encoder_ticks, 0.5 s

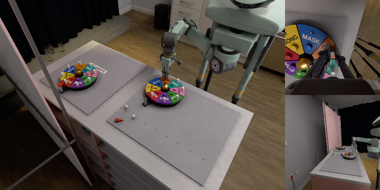R joints 119 99 -65 132 114 -103 103, 424 -253 75, 0 0 -100, -100 -8 0, 11. Torso joints 600. Base. Camera 1236 188 855, -55 -42 -72, -60 80 -1
3401,3169,1314,3545,3341,880,3216,11,600,0,0,2048

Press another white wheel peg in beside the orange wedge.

3401,3173,1328,3541,3356,873,3217,0,600,0,0,2048
